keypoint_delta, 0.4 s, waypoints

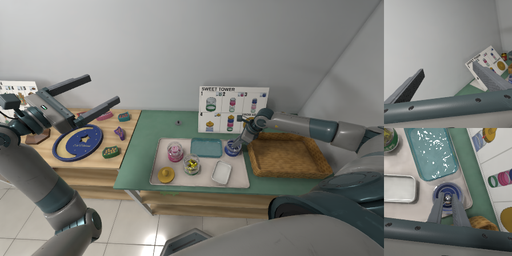R 247 706 491, -26 96 14, 49 1 87, 20. L -300 285 416, 54 7 84, 81 24 -54, 128. Camera 1581, 0 76 66, 100 0 0

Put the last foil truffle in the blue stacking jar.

R496512502495500486510500512 L500500500500500499500500499
